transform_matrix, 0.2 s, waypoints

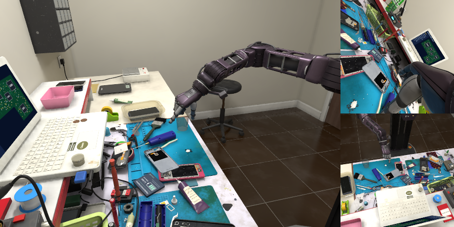R 536 -320 909, 21 -16 -97, 93 34 14, 61, tips 13 -11 103, 13 89 104, 5 37 62, -8 34 55, -18 33 50. Camera 718 367 1281, -18 -88 -44, -98 21 -3
matrix: -0.307 0.929 0.207 0.536 0.926 0.342 -0.159 -0.320 -0.218 0.143 -0.965 0.909; gripper: 0.061; thumb: 0.013 -0.011 0.103; index: 0.013 0.089 0.104; middle: 0.005 0.037 0.062; ring: -0.008 0.034 0.055; little: -0.018 0.033 0.050

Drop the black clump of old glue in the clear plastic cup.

matrix: -0.167 0.984 0.059 0.517 0.984 0.170 -0.056 -0.321 -0.065 0.048 -0.997 0.884; thumb: 0.013 -0.010 0.103; index: 0.014 0.089 0.104; ring: -0.009 0.033 0.056; little: -0.017 0.033 0.051
